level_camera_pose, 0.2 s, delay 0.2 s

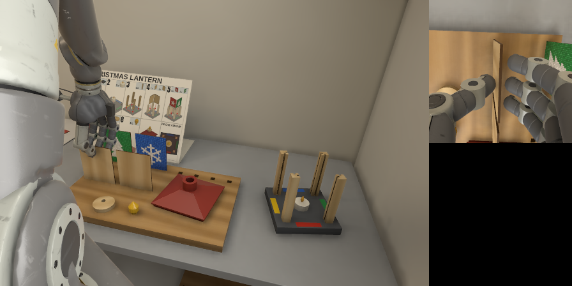R -318 398 706, -11 98 14, 24 -11 96, 11, tips 0 -18 176, 30 17 178, 0 16 178, -30 16 178. Camera 537, 2 46 89, 100 -5 0
R420599426489598514524489596011t500500500i500500500m500500500r500500500

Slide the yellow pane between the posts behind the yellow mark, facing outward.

R420600426489598514524489596000t500508500i500494500m500492500r500491500
